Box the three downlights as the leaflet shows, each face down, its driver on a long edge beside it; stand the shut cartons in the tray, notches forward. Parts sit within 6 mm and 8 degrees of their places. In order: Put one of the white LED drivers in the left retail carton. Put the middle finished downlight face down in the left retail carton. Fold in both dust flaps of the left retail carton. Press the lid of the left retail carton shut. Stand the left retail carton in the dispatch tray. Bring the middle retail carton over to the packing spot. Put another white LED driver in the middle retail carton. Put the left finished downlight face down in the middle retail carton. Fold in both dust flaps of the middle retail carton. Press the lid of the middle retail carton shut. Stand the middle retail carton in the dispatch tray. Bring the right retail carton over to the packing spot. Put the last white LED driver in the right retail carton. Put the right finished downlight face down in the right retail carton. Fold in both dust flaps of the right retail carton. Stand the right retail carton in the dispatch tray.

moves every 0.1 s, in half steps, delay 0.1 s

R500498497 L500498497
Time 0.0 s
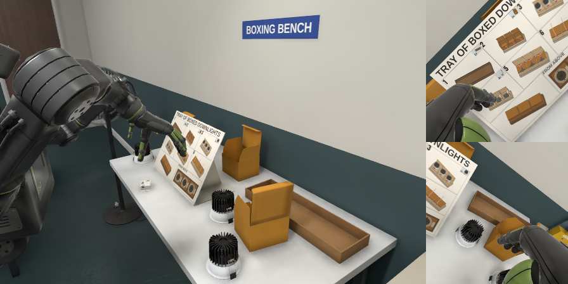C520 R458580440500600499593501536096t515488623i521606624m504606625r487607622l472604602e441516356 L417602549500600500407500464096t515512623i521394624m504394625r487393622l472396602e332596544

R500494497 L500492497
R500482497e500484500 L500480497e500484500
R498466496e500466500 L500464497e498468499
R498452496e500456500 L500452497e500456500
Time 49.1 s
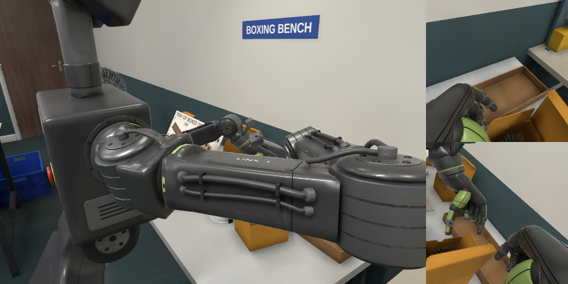C520 R545595415492597522543484589027t515517624i515574626m506543574r490541566l478539560e536537308 L538612449508580441407484467048t515497625i515410626m507457574r490460566l478461560e443596491

Rt500504500i500494500 L493516498497500503500t500499500i500501500m499500500r500501500l501500500
Rt500504500i500494500 L489512497t501489500i501511500m500500499r500500499l501500499
Rt500504500i500494500 L483506496500500503500t500503500i500495500m500500501r500500501l501500500
Rt500504500i500494500 L478502493498500504500
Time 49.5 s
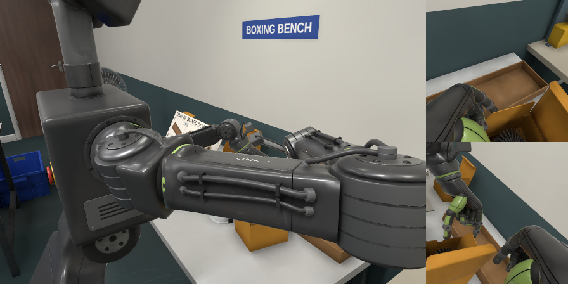C520 R545595415492597522543484589019t515522624i515567626m506543574r490541566l478539560e536537308 L536615448506580440407482467037t515489625i515418626m506457573r490460565l479461559e441597491

Rt500504500i501494500 L472498490497500506500
Rt500505500i501493500 L471496491497500508500
Rt500505500i501494500 L471498491498500510500
Rt499505500i500494500 L474498492498500507500
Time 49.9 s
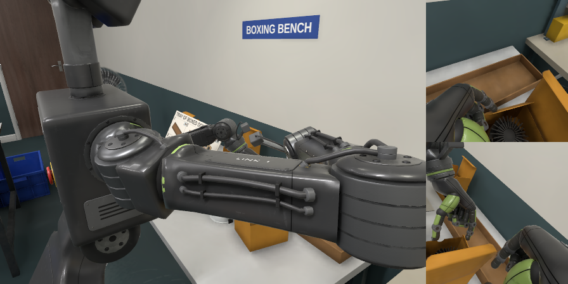C520 R545595415492597522543484589010t515527624i516559626m506543574r490541566l478539560e536537308 L531615446502579438409476467046t515495625i515411626m506457574r490460566l479461559e439598492

Rt499505500i500494500 L474494492
Rt500505500i501493500 L475488493502500493500
Rt500505500i501494499 L476484492506500483500
Rt500505500 L475488493510500478500
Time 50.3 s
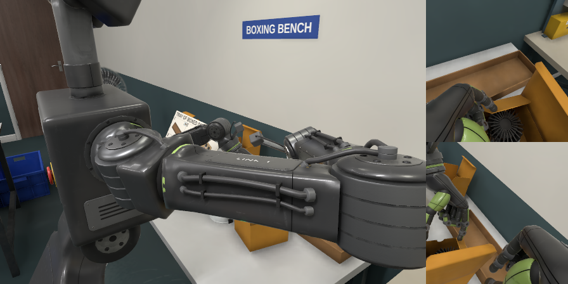C520 R545595415491597522543484589000t515533625i517551626m506543574r490541566l478539560e536537308 L526613444506580440408481466047t515495625i515411626m506457574r490460566l479461559e434599493

Rt500505500 L475494493510500472500
Rt500505500 L476500492512500468500
Rt500506500 L479504492512502468500
Rt500507500 L489510497511502471500t499500499
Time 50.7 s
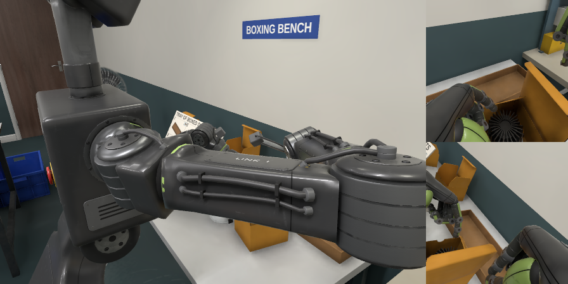C520 R545595415492597522543484589000t515537625i517549625m506543574r490541566l478539560e536537308 L522612443521581445406502466047t517496625i515411626m506457574r490460566l479461559e426602493

Rt501504499i500499500 L503514503510500475500t497499499
R500502503t501503499i500499500 L518518505508498479500t494498500
R500504503t500503498i500497499m500500499l501500499 L529522509508498482500t492497500
R498510504t501505498i501495499m500500498r500500498l501501498 L529530509506500486500t490499501
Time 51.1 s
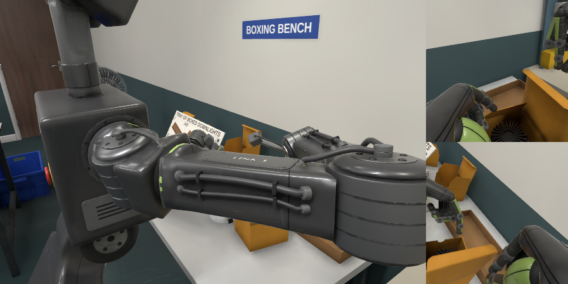C520 R544595415492597522543484589000t515539625i517551625m506544574r490541566l478539560e537537308 L524613444535579450408520467047t519496624i515411626m506457574r490460566l479461559e419605491

R495516507i501496499m500500497r500500497 L526512508t498500500
R491522511m500500497r500500497l500500498 L517510506500498506500t501500500
R489524512m500500497r500500497l500500498 L510514505495498518500
R491522517l500500498 L503520503489500526500t501500500e532482512
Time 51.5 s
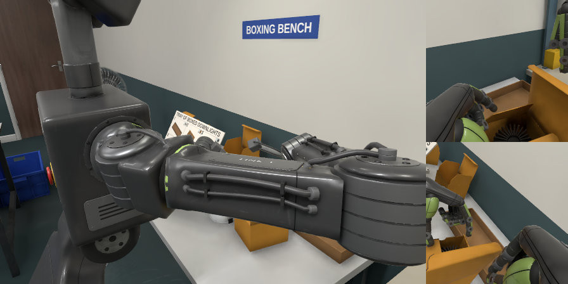C520 R544599417491597522543484589000t515539624i517550625m506544571r490541563l479540557e538539310 L529617445535580451408521467047t514495624i515411626m506457574r490460566l479461559e421606489

R491518519m500500498 L499526501489500529500
R491510519r500501499 L496528501492500521500
R489502521 L493528498495500513500
R487496525 L493524498
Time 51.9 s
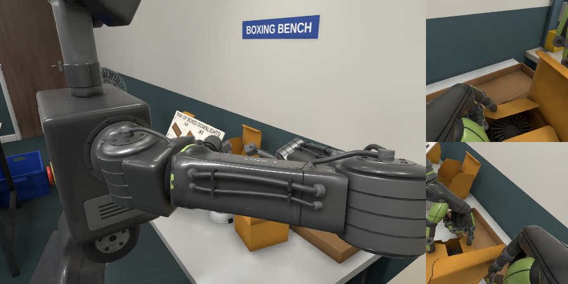C520 R542603421491597522543484589000t515539624i517550625m506544568r490541561l479540556e540541315 L529623445521581445406502466047t515495624i515411626m506457574r490460566l479461559e426604491

R486496529 L496520501
R486498535 L499512501500500500500i500500499
R484500539e515498540 Lt499500500
R484504542i500497499 Lt498500500
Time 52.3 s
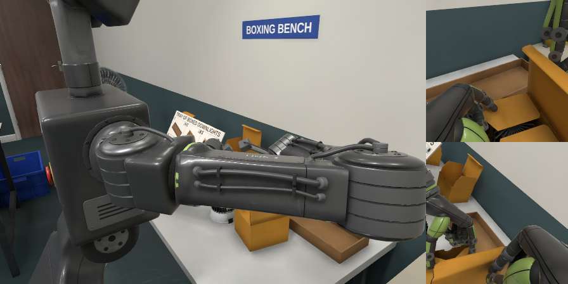C520 R539603429492597522543484589000t515539624i517550625m506544568r490541561l479540556e544541324 L529626445520581444406500466047t517496624i516411625m506457574r490460566l479461559e426604490

R484508542 Li499499500
R484514539t500504499 L496502501t497500500
R484516536 L494494505i498499500
R486514532t500504498i501497499 L491472517t496500500
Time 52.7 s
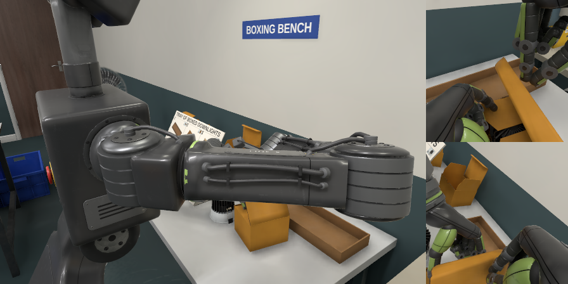C520 R536606438492597522543484589000t515539625i517550625m506544568r490541561l479540556e546544333 L528626446520581445406500466047t516496624i515410625m506457574r490460566l479461559e426604491

R487514525 L487448528
R489514521 L484428536t500499500
R491514517 L483422537t502500500i501500500
R491516517 L486434532
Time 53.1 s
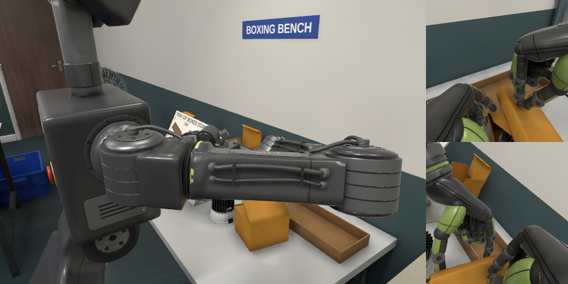C520 R534610443492597522543484589000t515539624i517550625m506544568r490541561l479540556e547548339 L526612453520581445406500466047t514495624i514411625m506457574r490460566l479461559e425598497

R492524518 L490456522
R491530519501500501500e500522527 L495478510
R491536519e500520527 L499492501
R492538518e499526523
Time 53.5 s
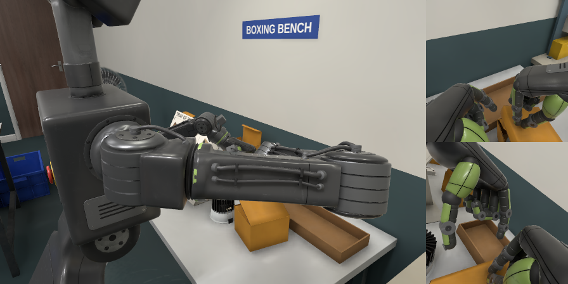C520 R533616448491597522543484589000t515539624i517550625m506544568r490541561l479540556e547552344 L525607456520581445406500466047t515496624i515411625m506457574r490460566l479461559e425595500

R494538514
R494534508
R496528504t500503499
R497518503
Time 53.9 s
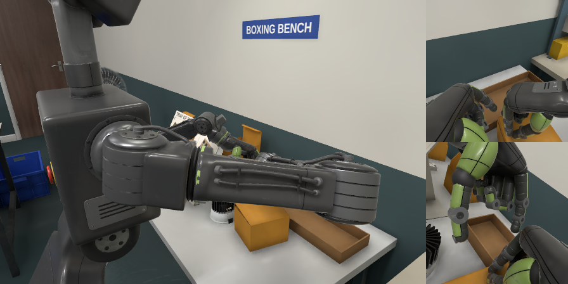C520 R532624450491597522543484589000t515539624i517550625m506544568r490541561l479540556e547557347 L525607456520581445406500466047t515496624i515411625m506457574r490460566l479461559e425595500

R499508501
R499504499t502510496i502490496
Rt504526488i505474486l500500499
Rt506539476i508462473m500500498r500500498l500501498
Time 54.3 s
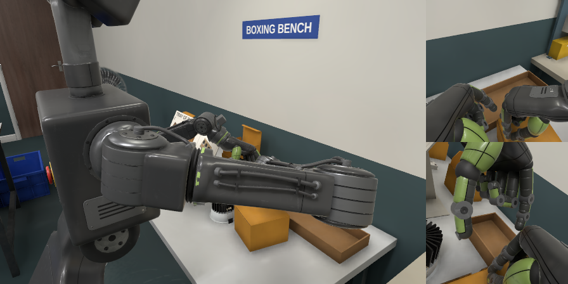C520 R532625450491597523543483589000t514540623i519549625m506544568r490541561l479540555e546559348 L525607456520581445406500466047t515496624i515411625m506457574r490460566l479461559e425595500

Rt506537477i508465474m500500497r500500497l501501498
Rt506528484i507472482m500500497l501501498
Rt508512494i504490494m500500497r500501497l500501498
Rt505496502i500509506m500500497l500500498 L497496497
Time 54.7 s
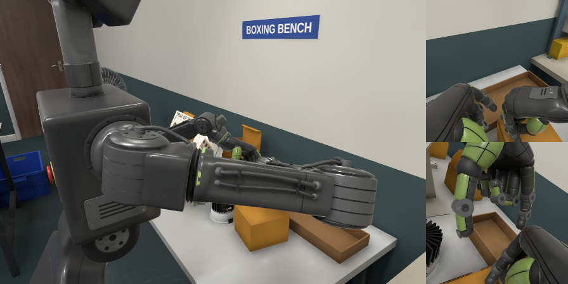C520 R532626450491597522543484589000t510555615i521531615m506545565r490542558l479541553e546559348 L525607456520581445406500466047t515496624i515411625m506457574r490460566l479461559e425595499

R499496496t504490506i499515508r500501497l500500498
Rt504482508i499521509m500499510r500498509l500498508 L497498497
Rt502479507
Rt502483505
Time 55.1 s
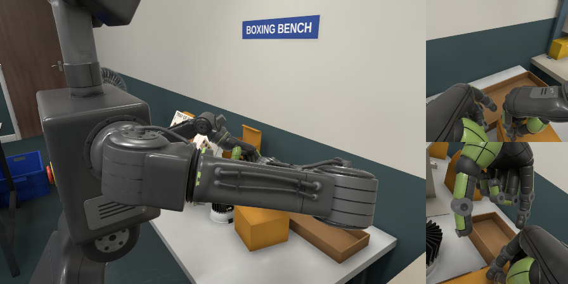C520 R532625450491597522543483589000t509547620i520543622m506543569r490540561l479539555e546559347 L525607456520581445406500466047t515496624i515411625m506457574r490460566l479461559e425595499

Rt503490503i500510503
Rt502494502 Lt500501500i500498500m500500501
Rt501497501i499503500 Lt500511499i501487497m499496511r500501505l500500501
Rt502498501i499504500 Lt498525495i503473491m498475533r498491529l500500515
